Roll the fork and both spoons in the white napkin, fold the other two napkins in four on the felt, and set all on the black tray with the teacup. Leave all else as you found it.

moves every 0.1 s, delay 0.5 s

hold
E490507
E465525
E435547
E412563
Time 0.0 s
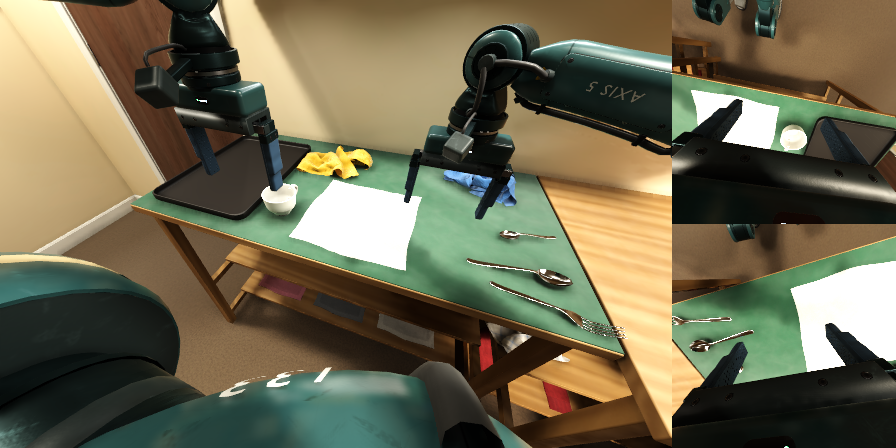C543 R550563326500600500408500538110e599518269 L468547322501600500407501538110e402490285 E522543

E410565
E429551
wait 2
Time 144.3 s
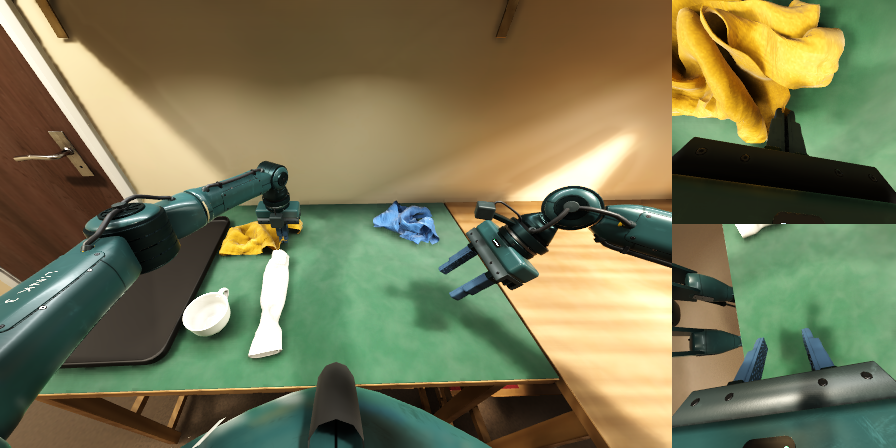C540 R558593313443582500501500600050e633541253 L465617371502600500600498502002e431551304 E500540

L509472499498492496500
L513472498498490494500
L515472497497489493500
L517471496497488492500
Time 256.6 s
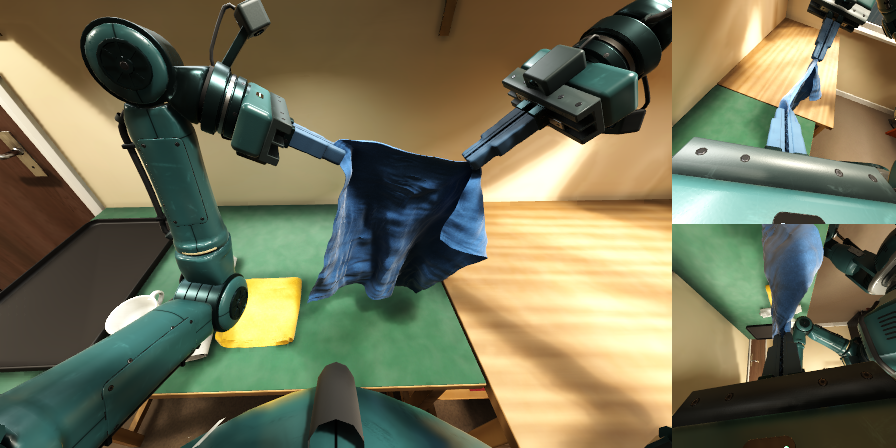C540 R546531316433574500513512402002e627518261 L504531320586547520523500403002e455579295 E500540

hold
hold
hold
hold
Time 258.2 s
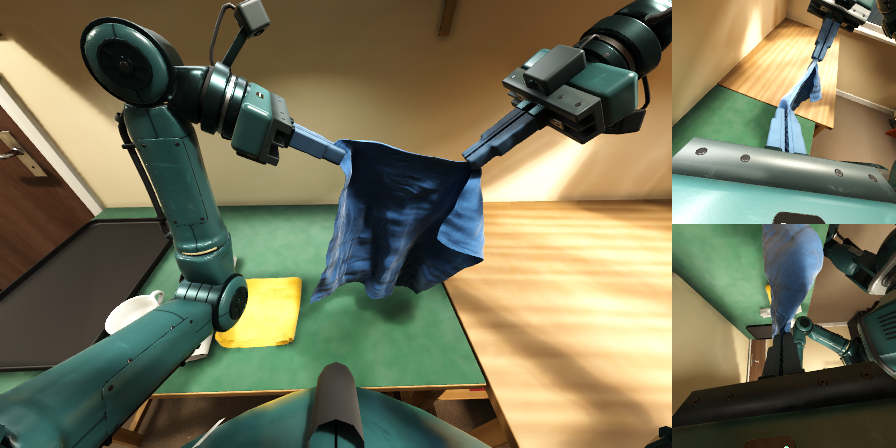C540 R546531316433574500513512402002e627518261 L504531320586547520523500403002e455579295 E500540

R500510500498502504500 L500496499500510500500e484493505
R500512500498502504500 L501495500500512499500e483491506
R500514500498502504500 L500495500500512499500e484490506
R500513500498502504500 L500496500499512500500e485490505
R500511499498501504500 L500496500499511500500e485489505
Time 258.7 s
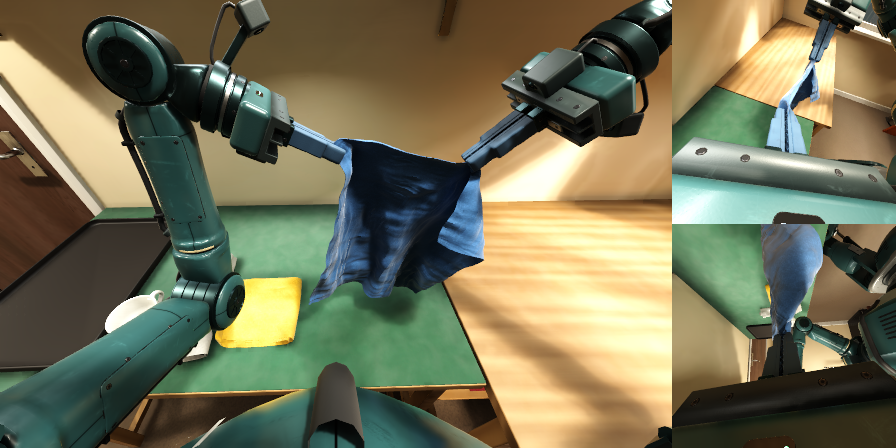C540 R546532316432573500512511401002e627520260 L504531320587547516518500402002e452577296 E500540

R500509500499501503500 L500496500500509499500e488491504
R501507501499501502500 L499497501500506499500e491495502
hold
hold
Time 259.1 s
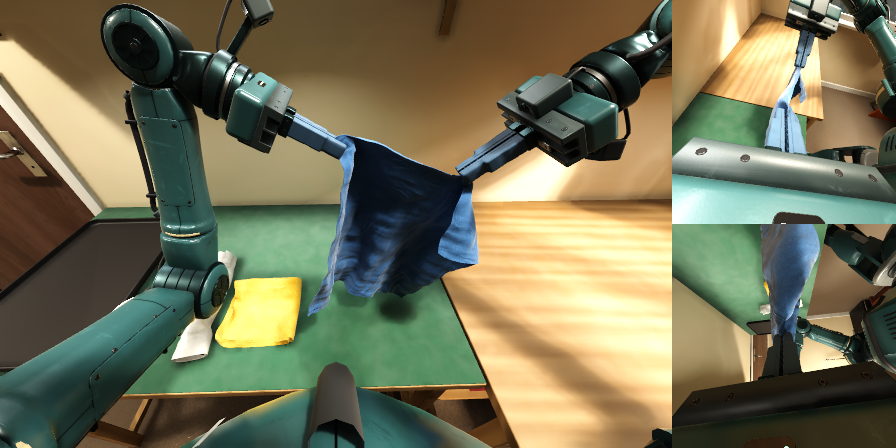C540 R546538316426568500508509401002e629523258 L505529319588547501501500400002e445573298 E500540

hold
R501501500
hold
hold
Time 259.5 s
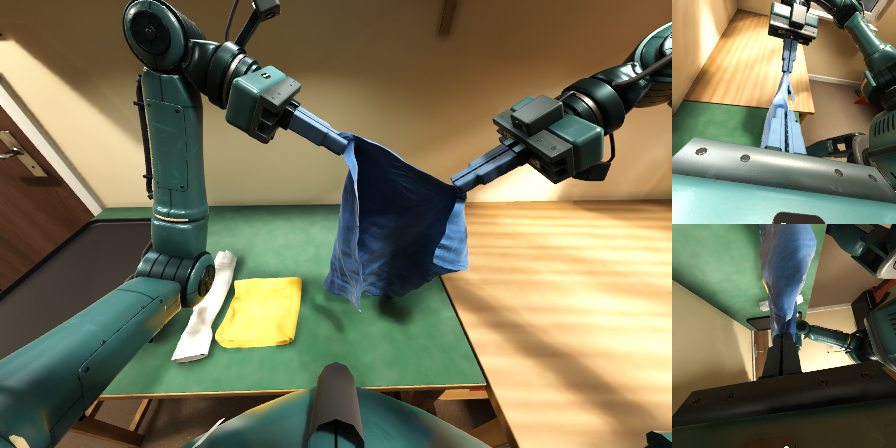C540 R545541316423564500506508401002e630526257 L505528319587548490489500401002e442570300 E500540

Le488498500
Le470493500
Le459488499
Le457484497
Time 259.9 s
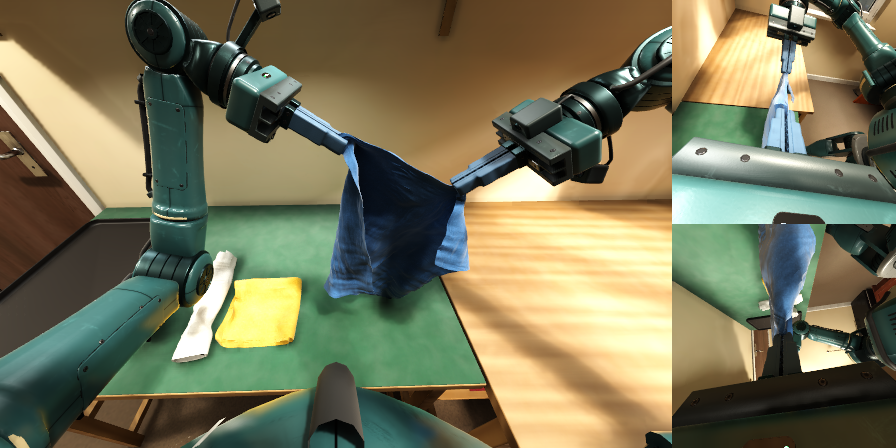C540 R545541316423564500506508401002e630526257 L505528319587547490489500401002e442570300 E500540

L498500501e460481496
Le460478494
Le463476493
Le467474492
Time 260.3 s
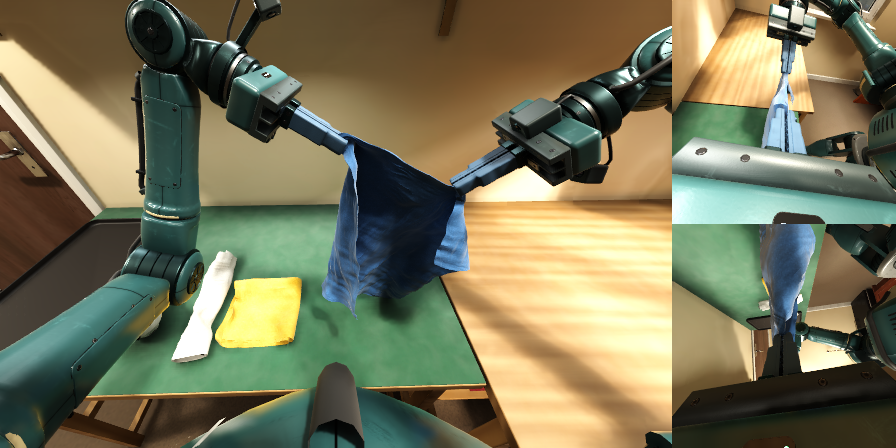C540 R545541316423564500506508401002e630526257 L505528319587548490489500401002e431567300 E500540

L498499501e471474491
L497499501e473471490
L497500501e475469489
Le479471489
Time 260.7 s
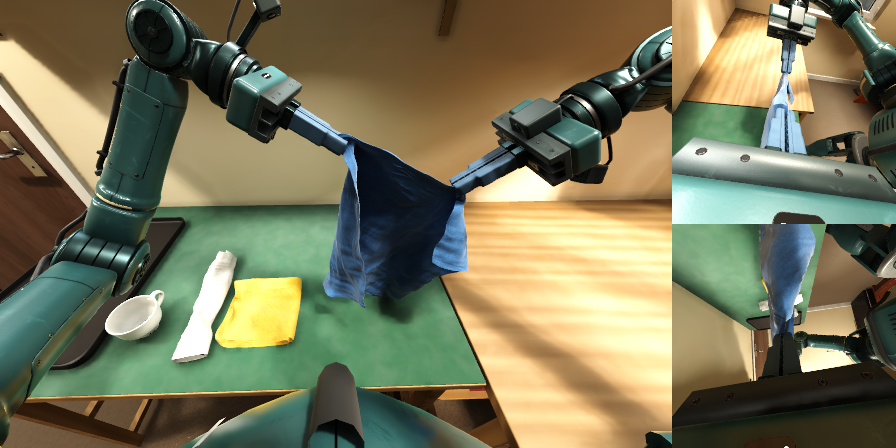C540 R545541316423564500506508401002e630526257 L505528319587548490488500401002e415557298 E500540

Re500499500 L498499502500499499500e482471488
Le484472488
L497500501e487472488
R502501500 Le489473488
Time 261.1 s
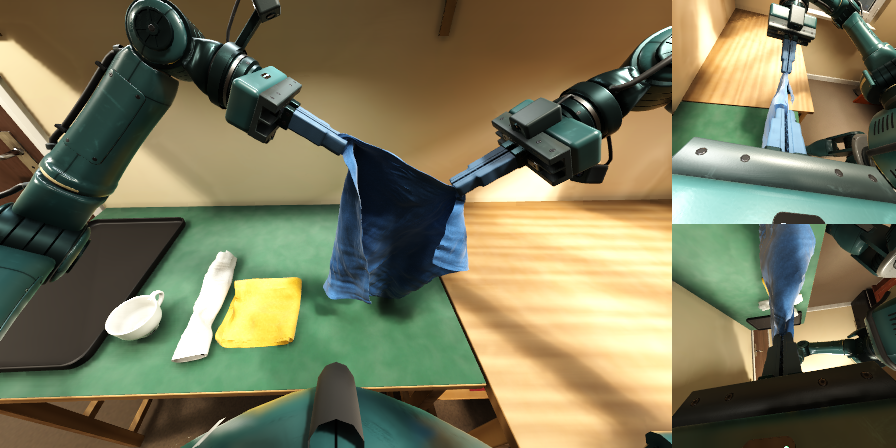C540 R545541316423564500506508401002e630526257 L505528319587548489488500401002e404545294 E500540

hold
hold
hold
hold
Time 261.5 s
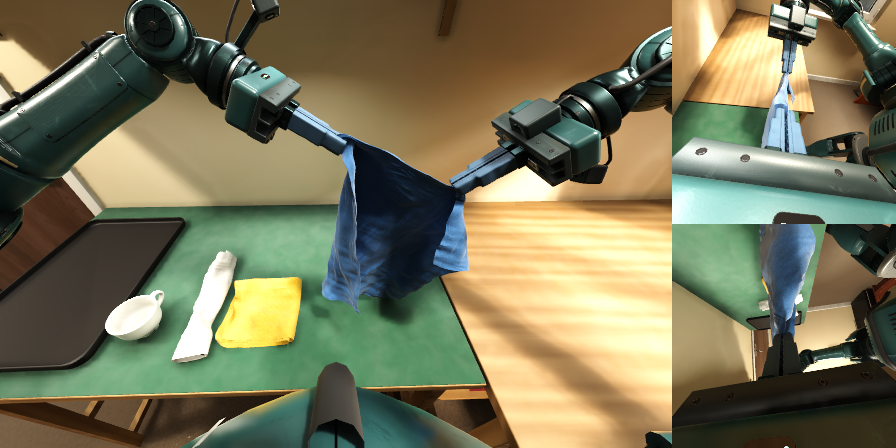C540 R545541316423563500506508401002e630526257 L505528319587548490489500401002e398532290 E500540

hold
hold
hold
hold
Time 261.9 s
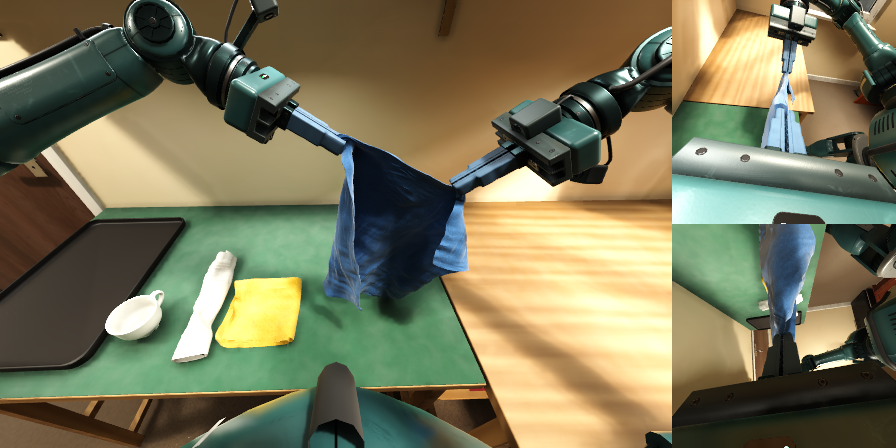C540 R545541316423563500506508401002e630526257 L505528319587548490489500401002e397528288 E500540

hold
hold
hold
hold
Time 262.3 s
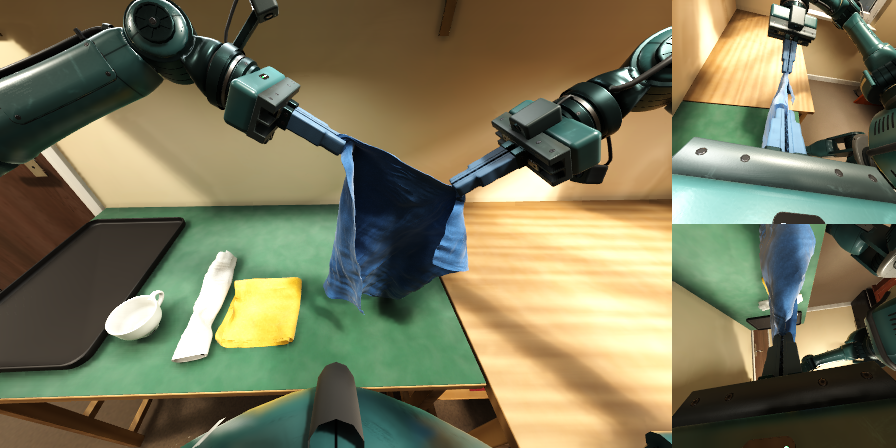C540 R545541316423563500506508401002e630526257 L505528319587548490489500401002e397528288 E500540

hold
hold
hold
hold
R501503500 L499499501500500500500
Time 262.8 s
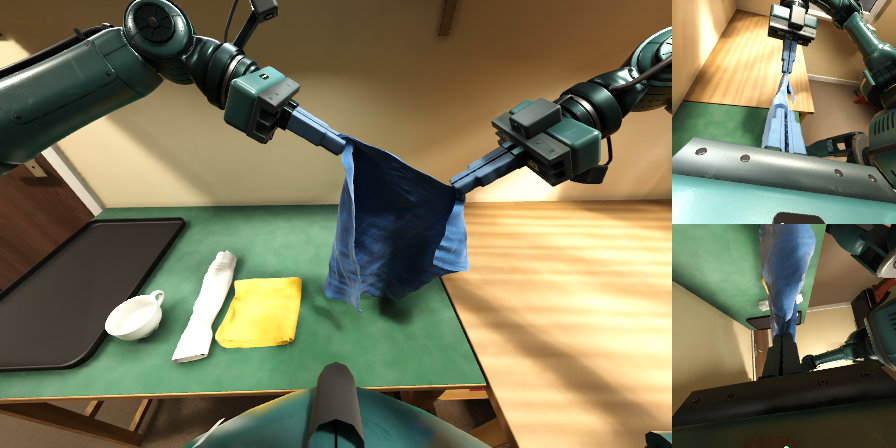C540 R545541316423563500506508401002e630526257 L505528319587548490489500401002e397528288 E500540

R500504500500500500500 L500498501501500502500
R499507500499501502500 L502497501501500505500
R498510500498501504500 L504495501501500507500
R496513500498501505500 L506495501501500509500
R494514500499501505500 L508494501501500511500e517476505
R493515500499501506500 L509493501501500512500
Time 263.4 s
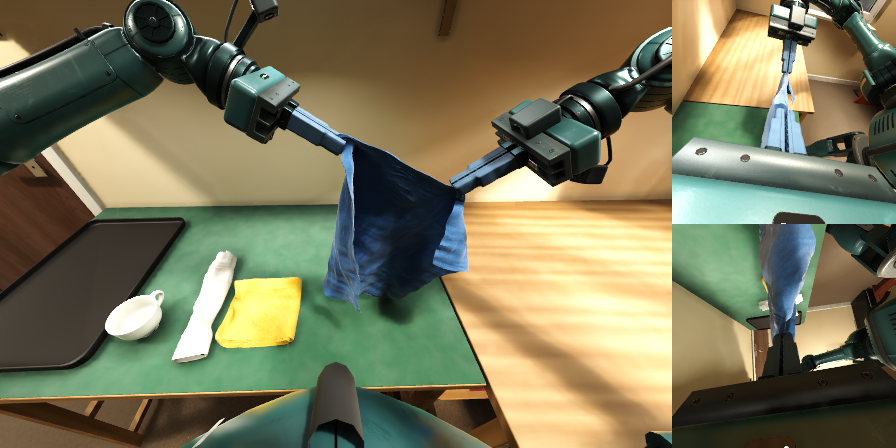C540 R545542316423563500506508401002e630526257 L506528319587548490488500401002e398527289 E500540

R493516501499501507500 L509493500502500513500
R493516501498501507500 L510493500502500513500
R493516500498501507500 L510492500502501513500
R493516500499501507500 L509492500502501512500
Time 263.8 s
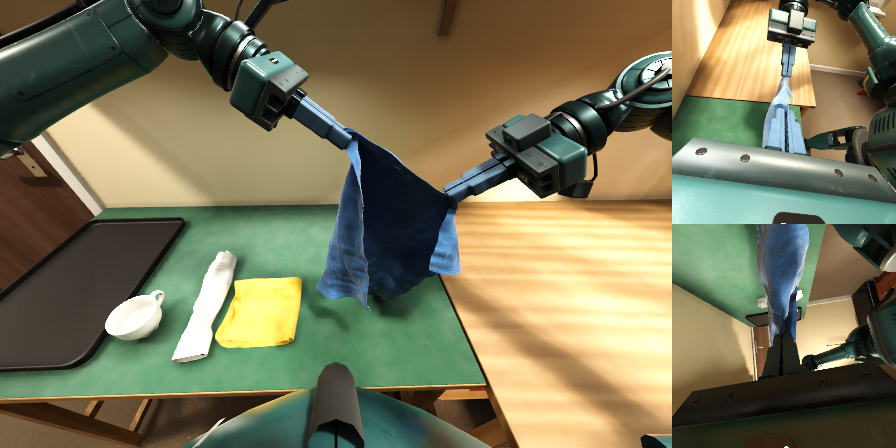C540 R543546316418558500504506400002e631529256 L508526319580559490488500401002e404519291 E500540

R494516500499500506500 L508493500502500512500
R495514500499500505500 L507493499501500510500
R496512500499501504500 L506493499501501508500
R496507500499500503500 L504497500501501506500
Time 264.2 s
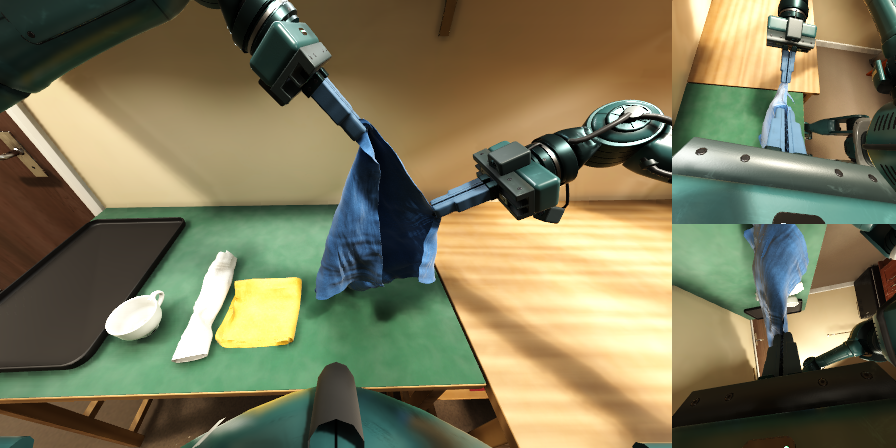C540 R540552316413549500502505400002e632533256 L513523319567574491487500401002e414509293 E500540

hold
R499501500500500500500 L500500500
hold
R500500500
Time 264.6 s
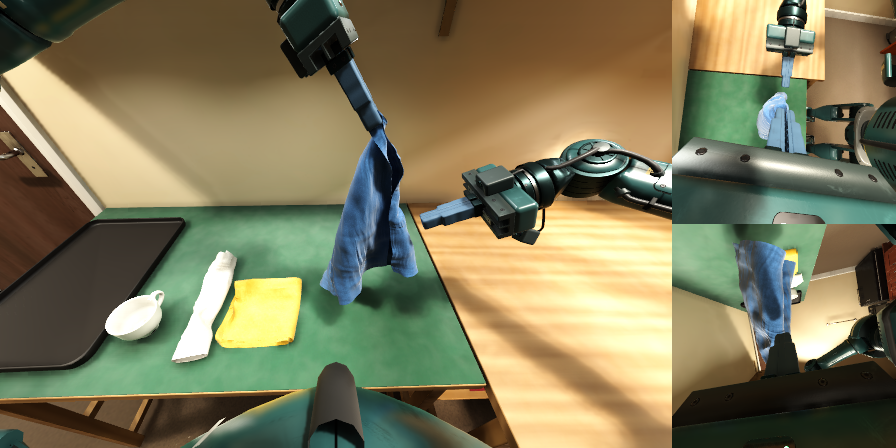C540 R537559317408540501501504400000e632536256 L516520318554584492486500401002e425502293 E500540

hold
hold
hold
hold
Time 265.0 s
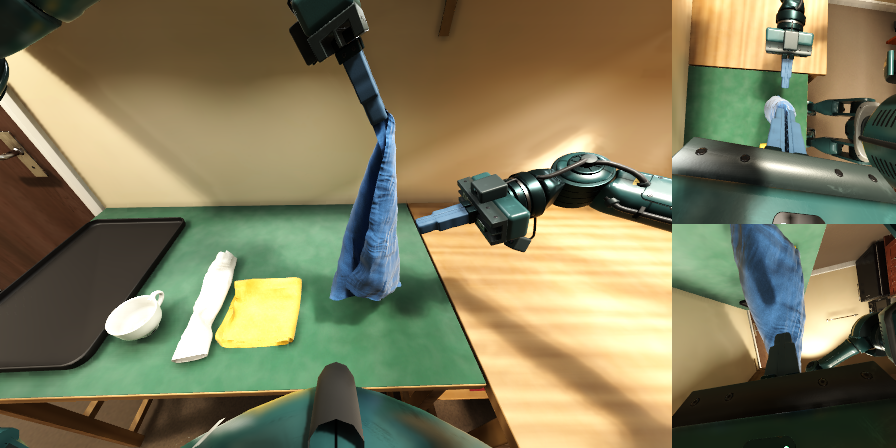C540 R536560317408538500501503400000e632536256 L517520319550586493486500401002e426501293 E500540

hold
hold
hold
hold
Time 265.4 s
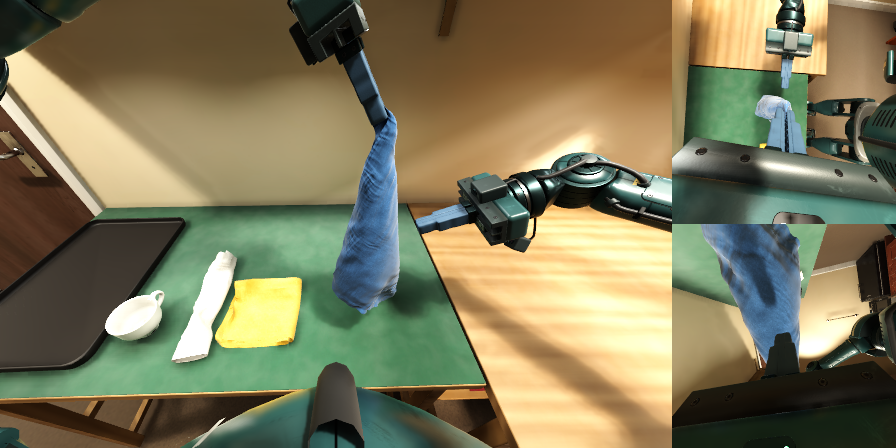C540 R536560317408538501501503400000e632536256 L517520318550586493485500401002e426501293 E500540

hold
hold
hold
hold
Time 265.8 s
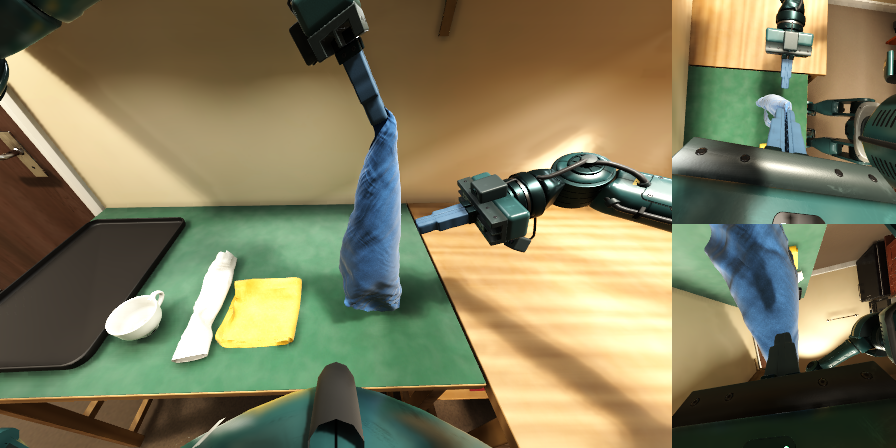C540 R536560317408538500501503400000e632536256 L517520318550586493485500401002e426501293 E500540

hold
hold
hold
hold
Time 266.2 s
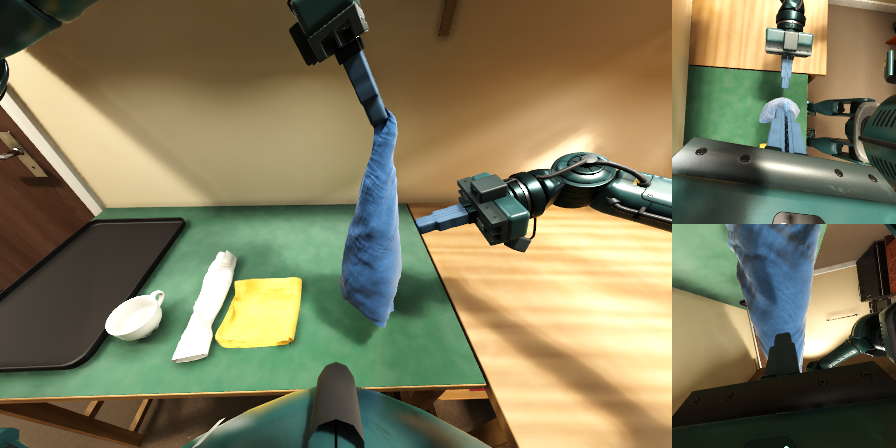C540 R536560317408538500501503400000e632536256 L517520318550586493485500401002e426501293 E500540

hold
hold
hold
hold
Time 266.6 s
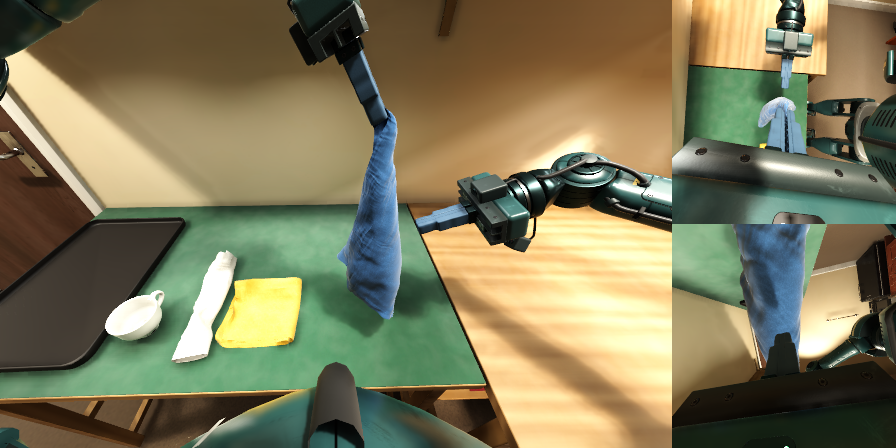C540 R536560317408538500501503400000e632536256 L517520318550586493485500401002e426501293 E500540

hold
hold
hold
hold
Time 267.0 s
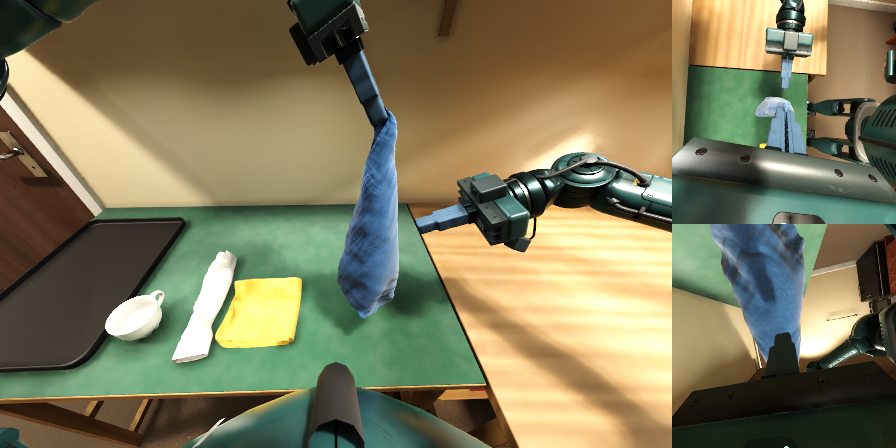C540 R536560317408538500501503400000e632536256 L517520318550586493485500401002e426501293 E500540

hold
hold
hold
hold
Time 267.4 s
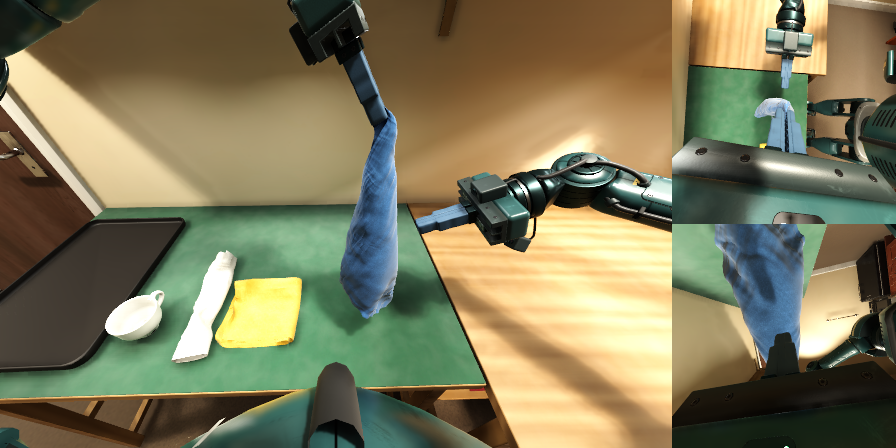C540 R536560317408538500501503400000e632536256 L517520318550586493485500401002e426501293 E500540

hold
hold
hold
hold
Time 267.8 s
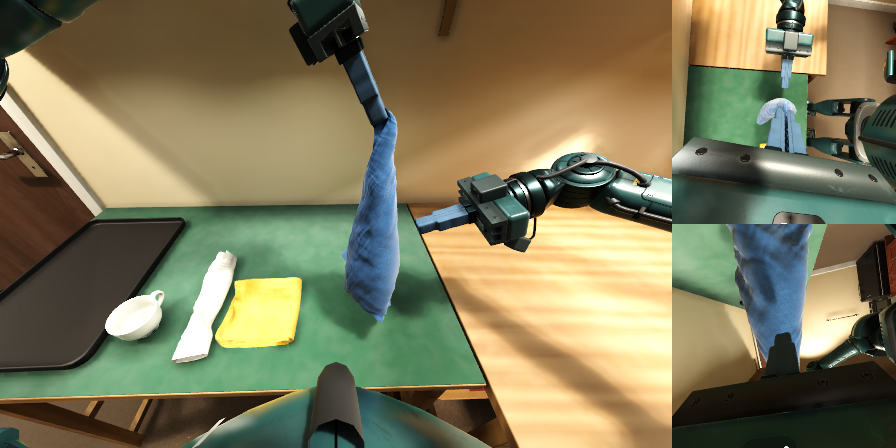C540 R536560317408538500501503400000e632536256 L517520318550586493485500401002e426501293 E500540

hold
hold
hold
hold
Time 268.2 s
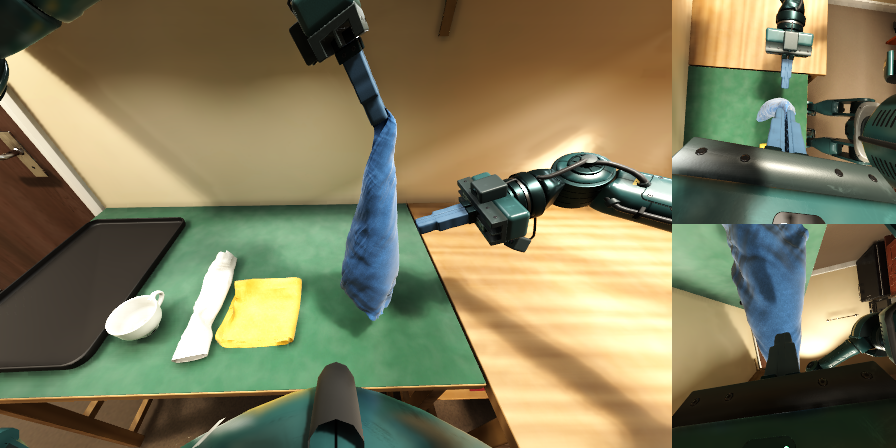C540 R536560317408538500501503400000e632536256 L517520318550586493485500401002e426501293 E500540

R502501500500500501510 L500500500501501500500
R505502500500500501520 L499500500503503501500
R509504500500500502500 L499499500505506501500
R511506500500500503518 L499499500507508501500
